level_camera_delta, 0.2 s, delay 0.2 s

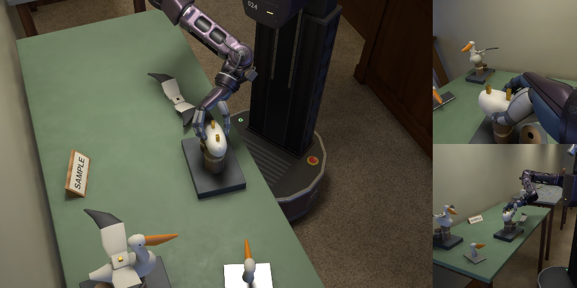R -4 917 806, 13 74 -66, -94 -12 -32, 43, tips 13 11 104, 18 65 105, 3 68 106, -10 65 102, -24 62 92. Base. Camera 1875, 0 76 64, 100 0 0

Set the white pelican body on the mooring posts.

R500500500500500500505t500496500i500503500m500503500r500503500l500503500 B500500500
